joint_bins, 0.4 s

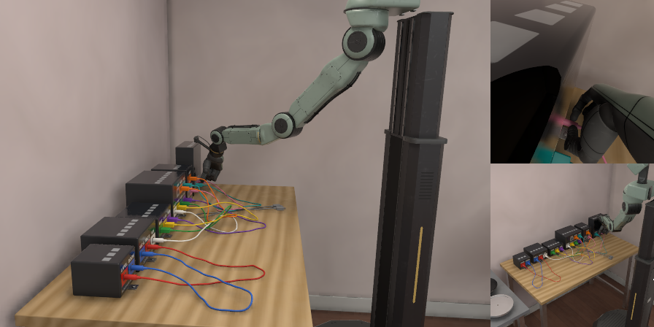R joints 38 38 46 -13 -60 77, 649 -455 35, 39 20 -90, -19 -94 -29, 1, tips 20 42 129, 26 70 132, 8 54 76, -14 52 68. Torso joints 723. Base. Camera 535 1437 525, -4 -98 -20, -100 4 1

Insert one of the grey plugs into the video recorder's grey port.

128 128 128 128 128 128 27 129 123 128 126 133 127 128 127 135 128 127 135 128 128 128 128
